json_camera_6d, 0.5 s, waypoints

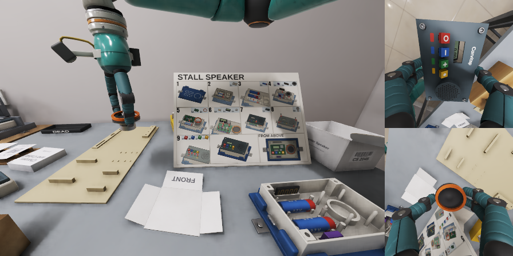R -148 -28 286, 0 93 37, -59 -30 75, 49, tips 0 -33 145, 12 33 146, -12 33 146. L -350 159 -74, 0 93 37, -59 -30 75, 97, tips 0 58 145, 12 -56 147, -12 -56 147. Base. Head -46 22. Camera 254, 0 -93 -37
{"right": {"position": [-0.148, -0.028, 0.286], "rotation": [-0.808, 0.215, -0.548, -0.589, -0.298, 0.751], "gripper": 0.049, "thumb": [0.000, -0.033, 0.145], "index": [0.012, 0.033, 0.146], "middle": [-0.012, 0.033, 0.146]}, "left": {"position": [-0.350, 0.159, -0.074], "rotation": [-0.805, 0.215, -0.553, -0.593, -0.298, 0.748], "gripper": 0.097, "thumb": [0.000, 0.058, 0.145], "index": [0.012, -0.056, 0.147], "middle": [-0.012, -0.056, 0.147]}, "base": [0.000, 0.000, 0.000], "head": [-0.804, 0.383]}

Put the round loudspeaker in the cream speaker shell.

{"right": {"position": [-0.148, -0.029, 0.286], "rotation": [-0.808, 0.216, -0.548, -0.589, -0.298, 0.751], "gripper": 0.034, "thumb": [0.000, -0.016, 0.141], "index": [0.012, 0.019, 0.143], "middle": [-0.012, 0.018, 0.143]}, "left": {"position": [-0.350, 0.159, -0.075], "rotation": [-0.804, 0.219, -0.553, -0.594, -0.293, 0.749], "gripper": 0.083, "thumb": [0.000, 0.012, 0.139], "index": [0.012, -0.022, 0.144], "middle": [-0.012, -0.023, 0.144]}, "base": [-0.006, -0.004, -0.022], "head": [-0.803, 0.383]}
